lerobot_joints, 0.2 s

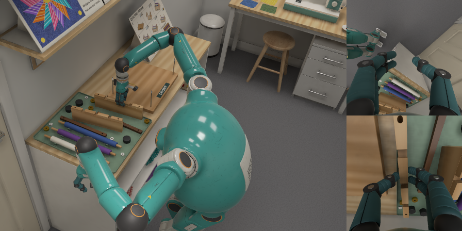R joints 114 83 -97 114 -80 73 146, 452 -276 90, 0 0 -100, 6 100 0, 14, tips 0 -17 146, 12 14 147, -12 14 147. L joints 149 107 -113 128 -68 92 76, 348 340 217, 0 0 -100, 87 50 -1, 33, tips 0 26 145, 12 -25 146, -12 -25 146. Torso joints 431. Base. Camera -52 1061 1403, 12 -70 -70, -96 -25 8
{"right_j1.pos": 113.6, "right_j2.pos": 83.0, "right_j3.pos": -97.4, "right_j4.pos": 114.4, "right_j5.pos": -79.8, "right_j6.pos": 73.1, "right_j7.pos": 145.9, "right_grip.pos": 11, "right_thumb_x.pos": 0.0, "right_thumb_y.pos": -16.8, "right_thumb_z.pos": 145.7, "right_index_x.pos": 11.5, "right_index_y.pos": 14.1, "right_index_z.pos": 147.1, "right_middle_x.pos": -11.5, "right_middle_y.pos": 14.0, "right_middle_z.pos": 147.3, "left_j1.pos": 148.9, "left_j2.pos": 107.4, "left_j3.pos": -112.8, "left_j4.pos": 127.5, "left_j5.pos": -67.7, "left_j6.pos": 92.1, "left_j7.pos": 75.8, "left_grip.pos": 26, "left_thumb_x.pos": 0.0, "left_thumb_y.pos": 25.9, "left_thumb_z.pos": 145.2, "left_index_x.pos": 11.5, "left_index_y.pos": -24.6, "left_index_z.pos": 146.3, "left_middle_x.pos": -11.5, "left_middle_y.pos": -24.6, "left_middle_z.pos": 146.3, "t1.pos": 431.3, "forward.pos": 0.0, "left.pos": 0.0, "turn_left.pos": 0.0}

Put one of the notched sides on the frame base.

{"right_j1.pos": 113.5, "right_j2.pos": 83.0, "right_j3.pos": -97.4, "right_j4.pos": 114.5, "right_j5.pos": -79.8, "right_j6.pos": 73.1, "right_j7.pos": 146.0, "right_grip.pos": 0, "right_thumb_x.pos": 0.0, "right_thumb_y.pos": 8.7, "right_thumb_z.pos": 132.0, "right_index_x.pos": 11.5, "right_index_y.pos": -4.8, "right_index_z.pos": 137.6, "right_middle_x.pos": -11.5, "right_middle_y.pos": -4.9, "right_middle_z.pos": 137.7, "left_j1.pos": 148.9, "left_j2.pos": 107.4, "left_j3.pos": -112.8, "left_j4.pos": 127.6, "left_j5.pos": -67.7, "left_j6.pos": 92.2, "left_j7.pos": 75.8, "left_grip.pos": 27, "left_thumb_x.pos": 0.0, "left_thumb_y.pos": 26.2, "left_thumb_z.pos": 145.3, "left_index_x.pos": 11.5, "left_index_y.pos": -25.2, "left_index_z.pos": 146.1, "left_middle_x.pos": -11.5, "left_middle_y.pos": -25.2, "left_middle_z.pos": 146.1, "t1.pos": 431.3, "forward.pos": 0.0, "left.pos": -0.1, "turn_left.pos": 0.0}
